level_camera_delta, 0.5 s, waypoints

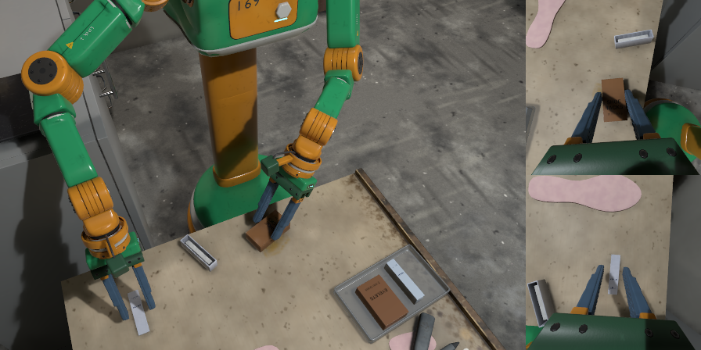R -220 752 302, 16 92 -37, -91 0 -41, 35. L 8 752 470, -38 86 -34, -67 -1 74, 43. Camera 1360, 0 78 62, 100 0 0

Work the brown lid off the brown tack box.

R500500500500501499500 L500500500500499500515
